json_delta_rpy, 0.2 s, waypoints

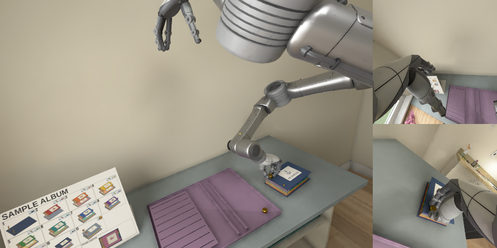R 467 -152 64, -5 -5 -100, -66 -75 7, 14, tips 16 35 134, 26 65 135, 7 66 135, -11 47 60. L 691 75 706, 0 0 -100, -100 0 0, 104, tips 9 10 133, 25 -112 135, 6 -113 135, -11 -113 131. Base. Camera 379 609 690, 51 -77 -38, -86 -48 -18

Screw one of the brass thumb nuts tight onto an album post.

{"right": {"position": {"x": -0.8, "y": -1.1, "z": -0.7}, "rotation": {"roll": 0.6, "pitch": 0.0, "yaw": -22.8}, "grip": 0.00, "thumb": {"thumb_x": -3.0, "thumb_y": 13.0, "thumb_z": -3.9}, "index": {"index_x": -0.7, "index_y": -5.8, "index_z": -1.8}, "middle": {"middle_x": -0.7, "middle_y": -6.8, "middle_z": -2.7}, "ring": {"ring_x": 0.0, "ring_y": 0.1, "ring_z": 0.0}}, "left": {"position": {"x": -0.1, "y": -0.1, "z": 0.0}}}
